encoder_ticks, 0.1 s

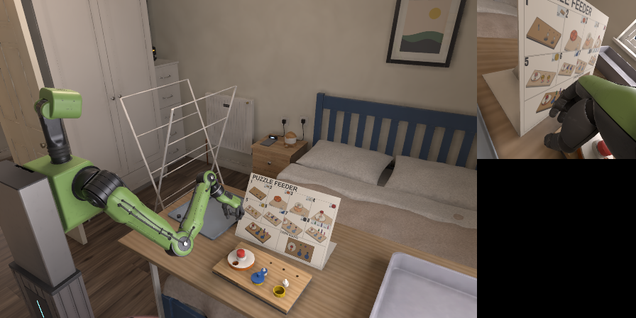R joints 21 33 109 -112 59, 500 -408 126, 2 1 -100, 40 -92 0, 27, tips 15 26 125, 24 68 126, 6 68 126, -10 40 66. Torso joints 696. Base. Camera -513 -1059 995, 77 47 -44, 51 -86 -2
2292,2423,3285,774,2725,27,15,26,125,24,68,126,6,68,126,-10,40,66,696,0,0,2048

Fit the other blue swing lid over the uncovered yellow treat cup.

2291,2423,3286,774,2726,27,15,26,125,24,68,126,6,68,126,-10,40,66,696,0,0,2103
